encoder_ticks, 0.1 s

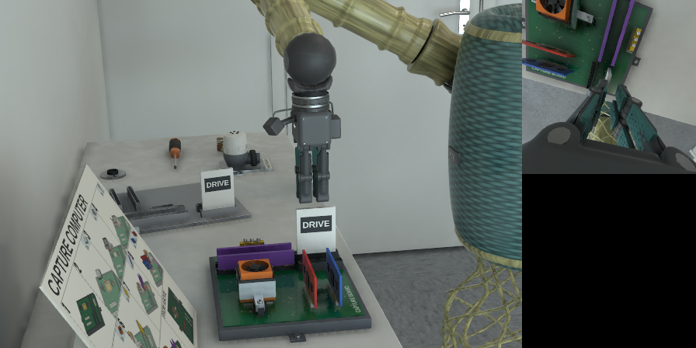R joints 120 10 77 111 -64 -73 93, 525 191 150, 0 1 -100, 0 -100 -1, 16. Torso joints 521. Camera 766 1522 626, -11 -94 -31, -99 12 -3
3413,2163,2924,3310,1321,1213,3112,16,521

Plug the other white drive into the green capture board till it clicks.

3416,2223,2922,3319,1323,1187,3050,19,521
